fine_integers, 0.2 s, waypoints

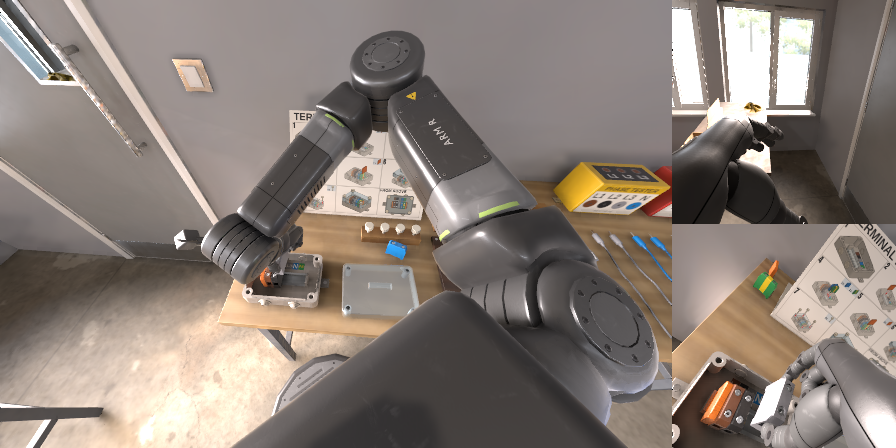R 348 -77 114, 1 0 -100, 77 -63 0, 30, tips 15 15 124, 15 75 125, 6 44 63, -10 42 57, -22 41 52. L 294 445 448, 74 -9 -66, -40 -86 -33, 96, tips 15 12 123, 21 -106 124, 4 -106 125, -13 -107 122, -28 -104 102. Base. Head -32 50. Camera 58 -39 554, 53 -34 -78, -54 -84 1
34804,-7734,11370,28377,13428,82,2978,1510,1512,12429,1485,7538,12519,641,4442,6313,-982,4156,5682,-2152,4097,5153,29360,44542,44810,-26333,7787,-12198,9600,1501,1195,12310,2111,-10564,12424,399,-10617,12530,-1257,-10691,12154,-2816,-10435,10223,0,0,0,-5646,8811

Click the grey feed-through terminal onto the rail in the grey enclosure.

34052,-7461,10970,28097,14038,-80,1462,1510,3512,12129,1710,5583,12105,641,4446,6298,-988,4244,5591,-2113,4102,5140,29423,44571,44819,-26324,7803,-12146,9600,1500,1195,12309,2111,-10563,12425,399,-10616,12531,-1257,-10691,12154,-2816,-10435,10223,11,2,7,-5512,8790
